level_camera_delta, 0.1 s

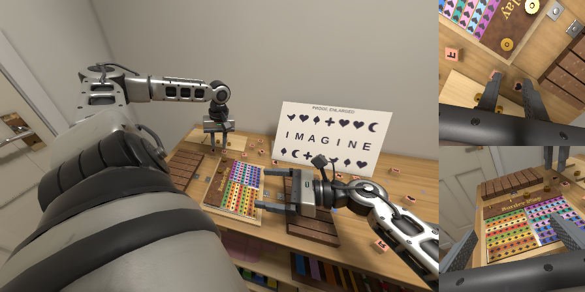R 127 349 258, -85 34 39, 42 0 91, 110. L -3 358 465, 0 100 0, -100 0 -8, 32. Base. Head 57 38. Camera 434, 0 62 79, 100 0 0

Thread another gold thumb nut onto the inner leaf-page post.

R500500500 L500501515500482500500 B500500500
